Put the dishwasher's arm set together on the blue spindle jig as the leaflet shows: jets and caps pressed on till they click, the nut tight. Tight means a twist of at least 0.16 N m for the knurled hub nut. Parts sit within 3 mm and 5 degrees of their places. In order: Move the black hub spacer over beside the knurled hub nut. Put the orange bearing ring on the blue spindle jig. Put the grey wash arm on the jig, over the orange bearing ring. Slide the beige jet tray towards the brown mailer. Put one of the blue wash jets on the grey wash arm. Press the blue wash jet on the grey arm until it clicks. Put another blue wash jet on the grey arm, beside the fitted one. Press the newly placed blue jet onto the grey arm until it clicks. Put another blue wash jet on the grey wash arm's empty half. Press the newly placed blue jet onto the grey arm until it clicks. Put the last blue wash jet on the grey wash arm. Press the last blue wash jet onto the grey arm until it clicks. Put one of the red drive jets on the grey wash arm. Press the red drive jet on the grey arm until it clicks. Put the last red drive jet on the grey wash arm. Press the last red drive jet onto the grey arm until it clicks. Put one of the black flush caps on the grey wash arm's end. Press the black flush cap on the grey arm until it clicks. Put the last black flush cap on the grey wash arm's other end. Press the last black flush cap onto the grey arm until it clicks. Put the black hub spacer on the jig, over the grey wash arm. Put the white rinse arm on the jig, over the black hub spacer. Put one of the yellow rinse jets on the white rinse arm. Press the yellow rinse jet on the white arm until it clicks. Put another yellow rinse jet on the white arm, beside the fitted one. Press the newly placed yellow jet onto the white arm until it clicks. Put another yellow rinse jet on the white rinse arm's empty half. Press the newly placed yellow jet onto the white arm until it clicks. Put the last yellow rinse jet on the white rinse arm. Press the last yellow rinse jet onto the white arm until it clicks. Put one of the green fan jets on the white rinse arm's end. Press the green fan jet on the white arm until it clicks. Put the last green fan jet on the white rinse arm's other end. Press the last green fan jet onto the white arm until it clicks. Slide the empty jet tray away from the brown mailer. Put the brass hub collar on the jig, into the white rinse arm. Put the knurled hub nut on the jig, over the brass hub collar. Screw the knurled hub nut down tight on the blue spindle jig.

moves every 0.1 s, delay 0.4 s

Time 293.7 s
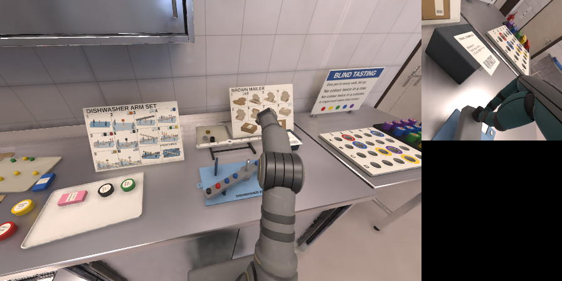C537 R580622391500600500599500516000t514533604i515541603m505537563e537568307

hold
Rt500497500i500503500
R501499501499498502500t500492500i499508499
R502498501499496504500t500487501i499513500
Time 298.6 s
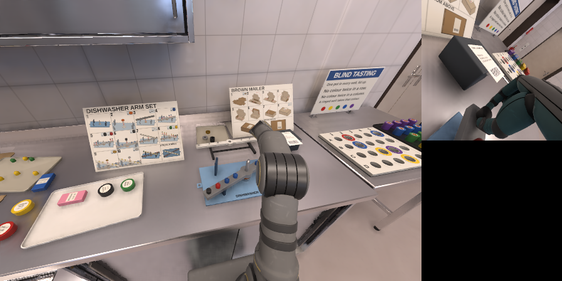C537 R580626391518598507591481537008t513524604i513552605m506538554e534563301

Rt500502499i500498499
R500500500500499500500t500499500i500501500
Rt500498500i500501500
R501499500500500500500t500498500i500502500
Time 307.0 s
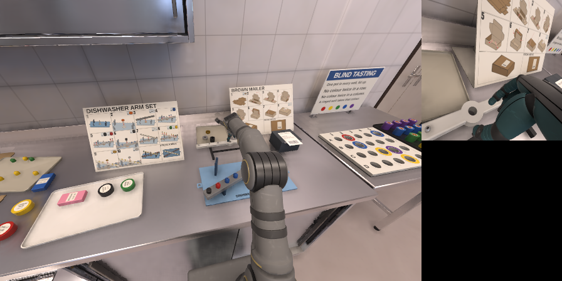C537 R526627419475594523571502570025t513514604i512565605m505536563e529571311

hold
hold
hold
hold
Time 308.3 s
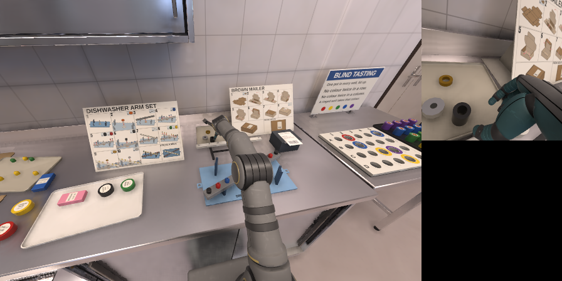C537 R510630427468591527564500577025t513514604i512565605m505536563e525577316

R486519512
R493519507t500503500i500497500
R497513503t500505500i500495500
R500506501t500505500i500495500
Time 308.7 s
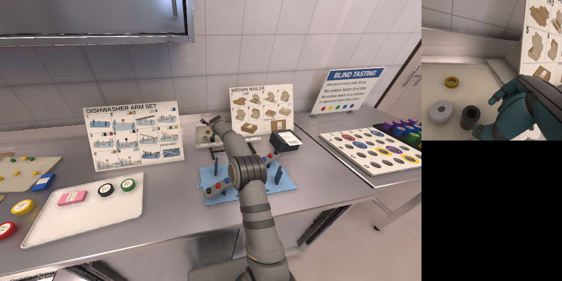C537 R506632430468591527564500577025t513514604i512565605m505536563e523581319

Rt500504500i500495500
R501500500500499500500t500504500i500495500
hold
Rt500499500i500499500
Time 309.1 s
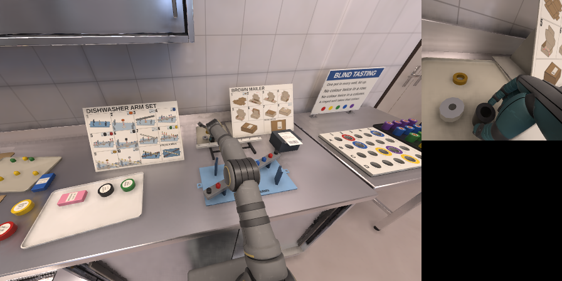C537 R503638433468591527564500577020t513517604i512562605m505536563e521587322

Rt500506499i501492498m500500499
Rt501514497i502485496m500500497
R500497500t502519495i503482494
R500493500m500500497
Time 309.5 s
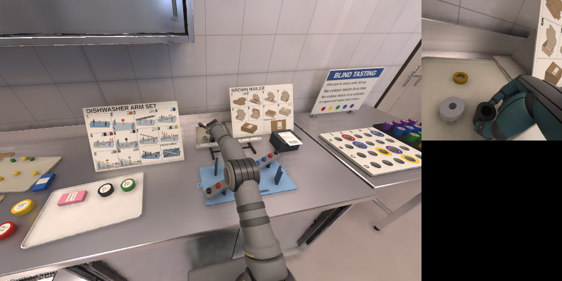C537 R503638433468591527564500577016t513519604i512559606m505536563e521587322

R502483496t502519494i503482494m500500497
R506470490
R513460480500499500500m500500497
R519457469500497500500
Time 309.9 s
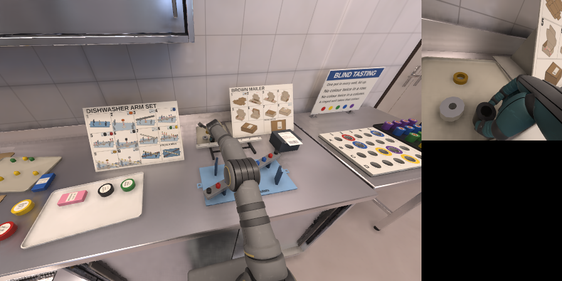C537 R503637433468591527564500577013t513520604i513556605m506536560e521587322

R524457460500495500500e524451460
R527459454500495500500t501517496i502483495m500500497
R528461452499494500500t501516496i502484495
R528464451499493500500t501515496i502485496
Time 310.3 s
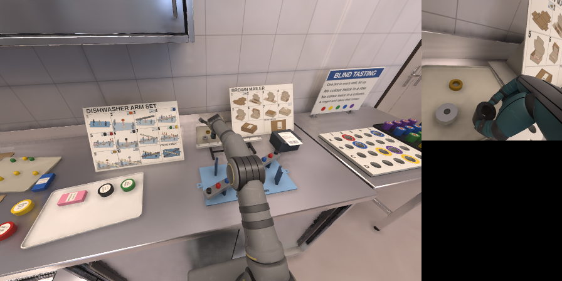C537 R505628429467591527563500577013t513521604i513556605m506536557e523582319

R530467450499493500500t501514496i501487496m500501499
R531470448499493500500t501512497i501488497m500501499
R532475446499493500500t501511497i501489497
R532481445499493500500m500501499
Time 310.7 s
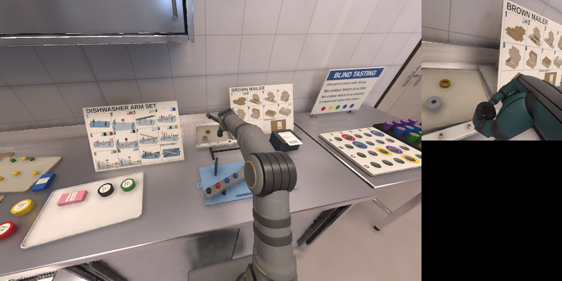C537 R514614414466590526558499581013t513521604i513556605m506536554e530565305

R533487444499493500500t500510498
R534492444499493500500t500511497
R535497443499493500500t500513497i501487496
R535501443499494500500
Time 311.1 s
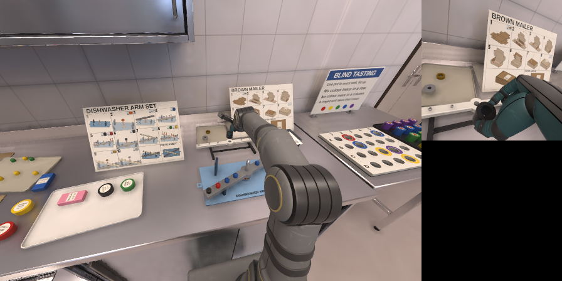C537 R524604396464590523552499586014t513521604i513557605m506537553e534556286

R532503447499494500500t501514496
R527504455
R519504468499497500500
R511502482i502487496
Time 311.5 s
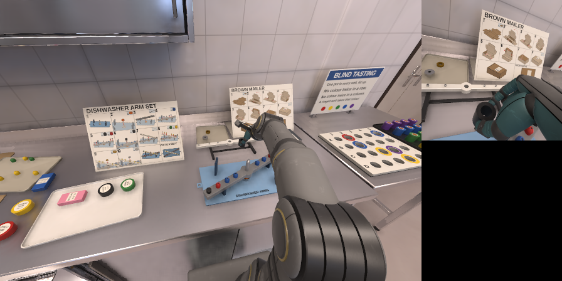C537 R535602377462590520545499589014t513520604i513556605m506538552e531552268

hold
hold
Rt501515496i503485496
hold
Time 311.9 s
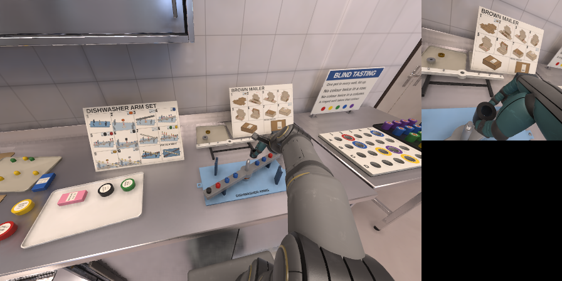C537 R544603362461590518541499591014t513521604i512556605m506538552e527553256

Rt501516496
hold
R500501501
Rt501514497
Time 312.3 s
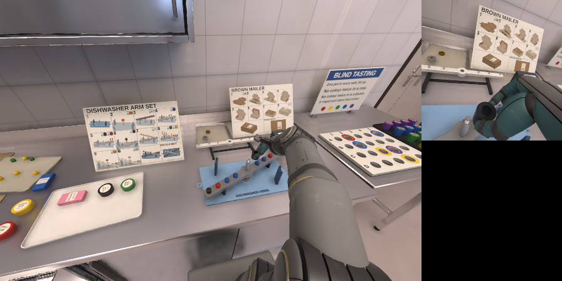C537 R544603361461591517541500591014t513521604i513556605m506538552e527553255

Rt501513497i501486496
Ri501487496
Rt501512497i501488497
Rt501511497i501489497
Rt500510498i501490498
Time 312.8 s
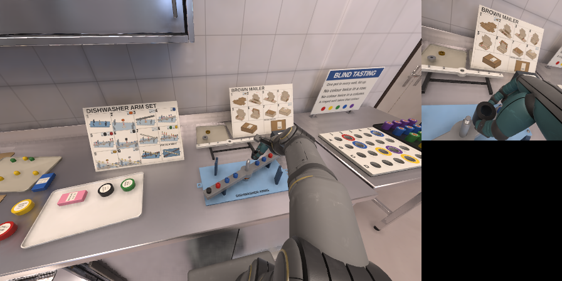C537 R544603361461591517541500591014t513521604i514556605m506538552e527553256

R499500502t500509498i501491498
R493504506
R486509509501500500500
R486515509t500508498i501492498
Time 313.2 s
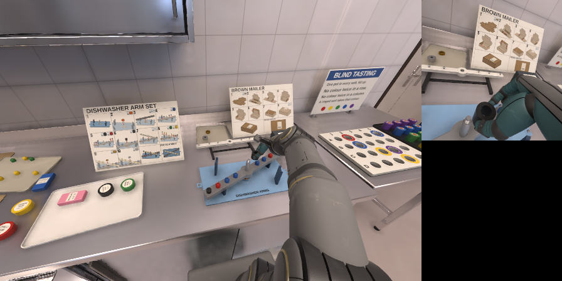C537 R544603361461591517541500591014t513520604i513556605m506538552e527553256

R490518507t500507499
R495521504i501493498m500500501
R497523502t500508498
R499530501
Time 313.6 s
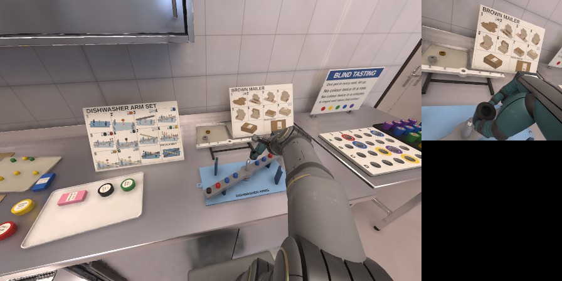C537 R542605363461591517541500591015t513520604i513557606m506538552e527553256

R500536501t500510498i501492498
R501535501t501512497i502488497
R501529501t501511498i502490498
R500517501t500504499i500497499
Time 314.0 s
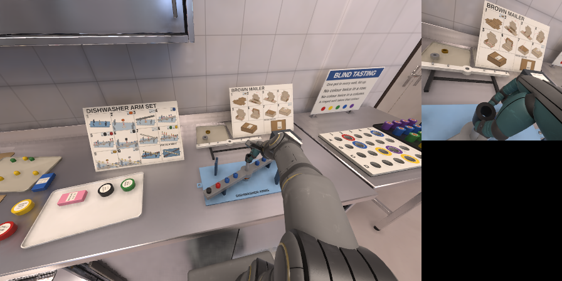C537 R540611364461590518541499591015t513520605i513556605m506538553e528553258

R500508500500499500500t500499500i499501500
Rt500499500i499502500
Rt500498500i500502500
Rt500498500i500503500
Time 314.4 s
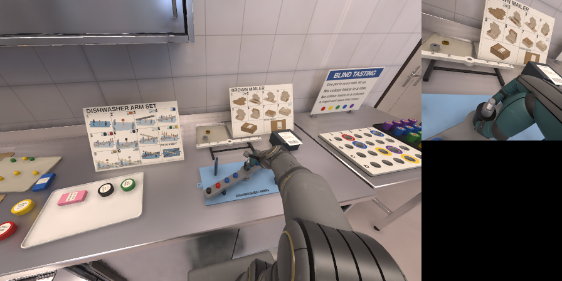C537 R539622364461590518541499591015t513520604i513556605m506538553e530552261

Rt500494500i500507500m500500501
Rt500496500m500499504
Rm500498506
Rm500499506
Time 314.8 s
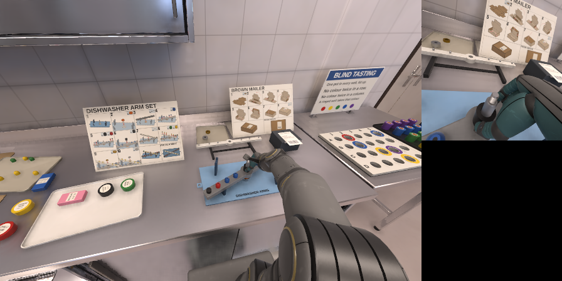C537 R539624364461590518540499592018t513518604i512558605m506538553e530552262

R500495501m500500505
R500484501
R496473505500499499500m500500502
R486469516499497499500
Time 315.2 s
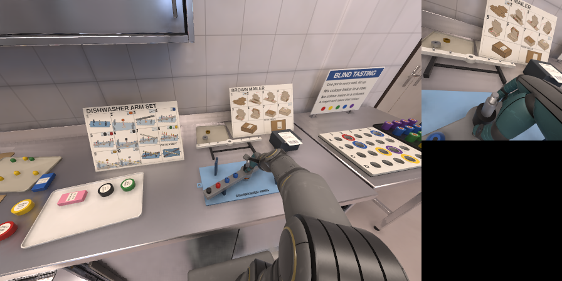C537 R539624364461590518540499592024t512514604i512565605m506536558e530552262

R475473530499494497500t500496500i500504500
R466486542499490496500t500492500i500507500
R463498551500487494500
R466506557500484493500
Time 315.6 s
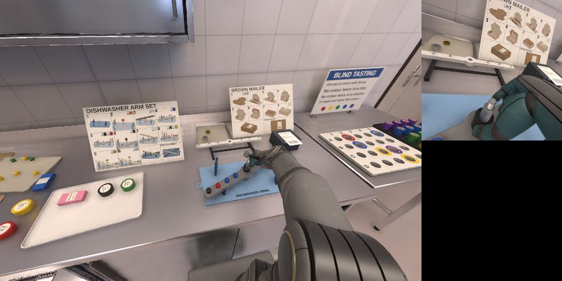C537 R539620365461590518540499592025t512514604i512565605m506537561e529553260

R473510561500483492500i501502500
R482513564499481492500
R493515565499481492500
R505517565500481492500
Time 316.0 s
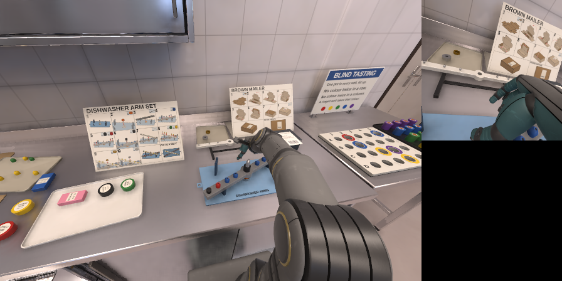C537 R528614379465593512528499596034t512507604i512571605m506536562e533553274

R515518564500482492500
R523519562500482493500
R526518556500485493500
R525516544500489495500
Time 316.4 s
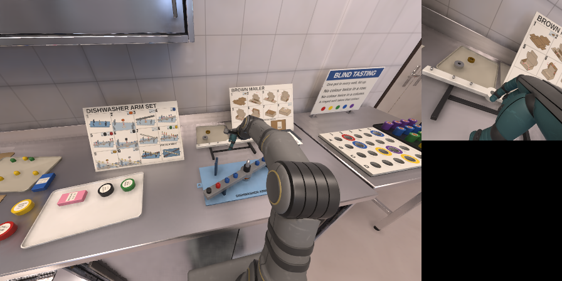C537 R523618399472596503507499600036t512506604i513573605m506536562e538561298

R521513533501492496500
R514509521501495498500
R508505511
hold
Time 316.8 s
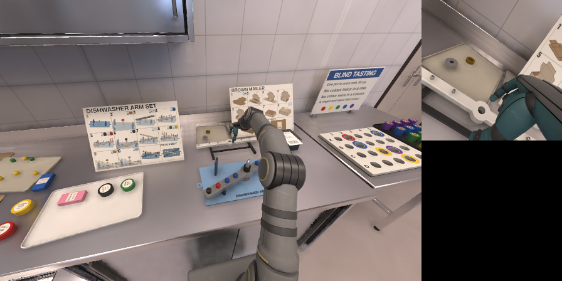C537 R529623417479598497488500599036t512506604i513573605m506536562e541576314

hold
hold
hold
R500499500
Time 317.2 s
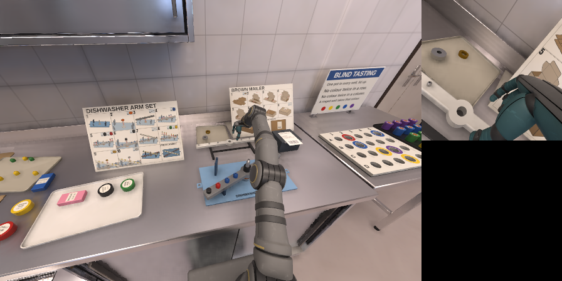C537 R534627426483598496481501598036t512506604i513573605m506536562e542595326

hold
R495502499
R488507497
R481514495
R479519493
R483521494
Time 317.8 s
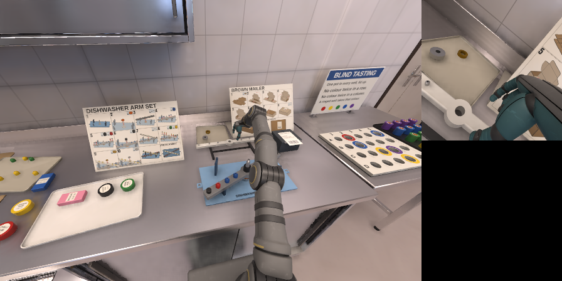C537 R535627426483598496481500598036t512506604i513573605m506536562e542596326

R490521496t501502500i500499500
R496515499t501508500i500494500
R499509500500499500500t500512500i499488500
Rt500504500i500497500
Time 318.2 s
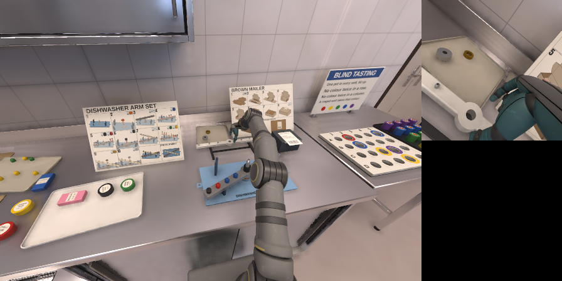C537 R529632425483598497481500598036t512506604i513573605m506536562e541587323

R500501500500500500500t500512499i501489499m500500499
Rt501520496i502481496m500500497
Rt502526493i503475493
Rt502523494i503477494m500500497
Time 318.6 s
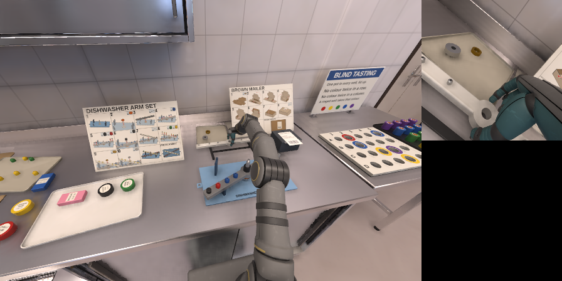C537 R527637424483598496481500598028t513511604i513568605m506536562e541587322

Rt501519496i502481496m500500497
Rt501512498i501488498
Ri500488498m500500497
Rt501511498
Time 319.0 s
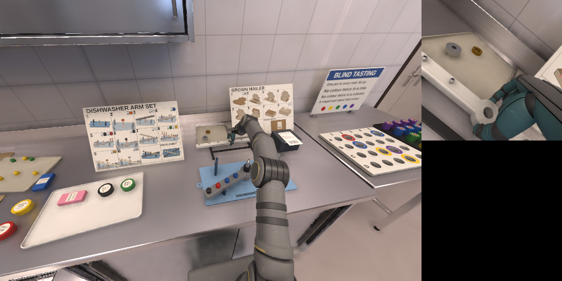C537 R527637424483598496481500598022t513516604i513564605m506537559e541587322

Ri501488498m500500498
R500499499i501489498m500500498
hold
Ri501488498m500501498
Rt501512498
hold
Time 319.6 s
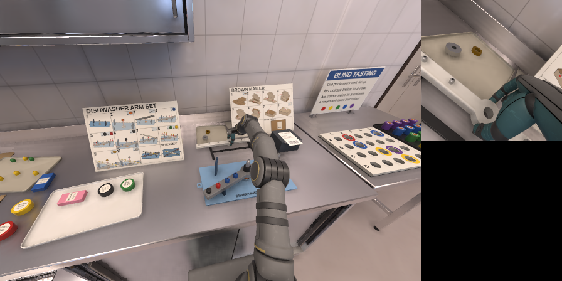C537 R527637424483598496481500598022t513516604i513564605m506537555e541587322

hold
R500495500
R501489498
R502476493
R504465484500502500500
R506458471500504500500t501514497i501486497
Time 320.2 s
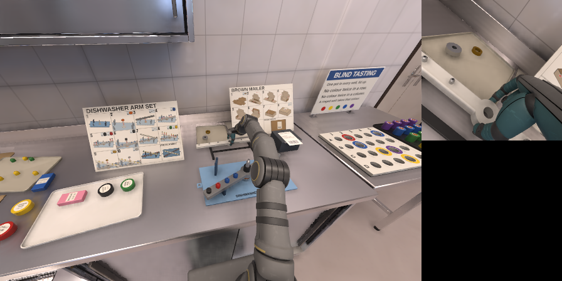C537 R527637424483598496481500598023t513516604i513564605m506538553e541587322

R508458458500507500500t501516497i501483497
R510460450500509500500t502519496i502481496
R511463445500511500500t502522495i502479495
R512467443499512500500t502524494i503477494
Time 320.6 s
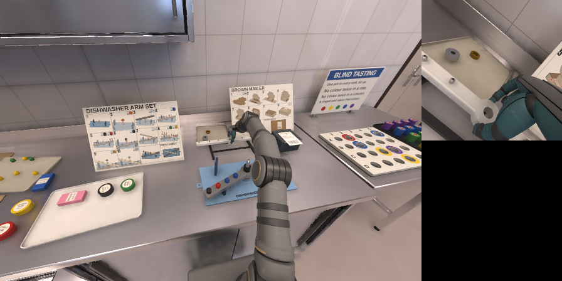C537 R527631422483598497481500598023t513516604i513564605m506538553e541583320

R512471441499513500500t502525493i502475493
R513476439499513500500t502523494i503477494
R514481437499513500500t502521494i502478494
R514487436499512500500t502520495i503480495
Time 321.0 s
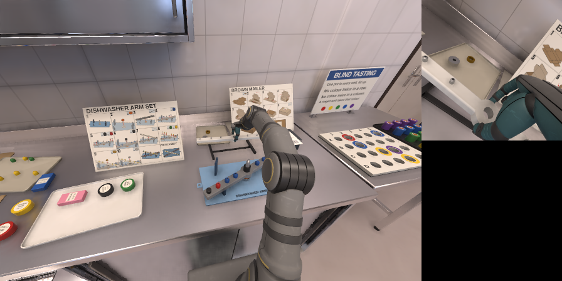C537 R530617407483598499491499600022t513516604i513564605m506538553e540565304

R514492437499511500500t501519495i501481495
R512495444499509500500t501518496
R510497455499507500500t501517496i502482496
R507499472i503483496
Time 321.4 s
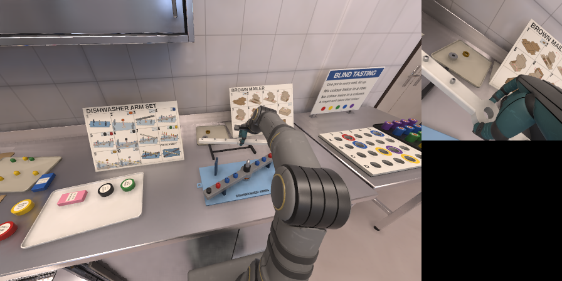C537 R534608387483598502506499600022t513517604i513564605m506538553e536555282

R504500486t501517496
Rt501516496i502484496
Rt501517496i502482496
Rt501519495i502481495
